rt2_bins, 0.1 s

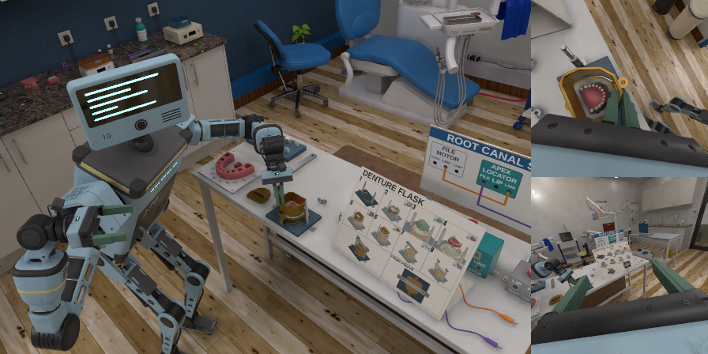R 326 -369 1274, 87 48 -7, 48 -86 13, 110. L 523 158 940, 23 -46 -86, -90 -44 -1, 7. Base. Camera 987 -943 1969, -34 72 -61, 93 35 -9

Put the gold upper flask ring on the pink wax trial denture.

0 128 128 128 128 128 128 0 129 129 127 135 129 132 255 128 128 128
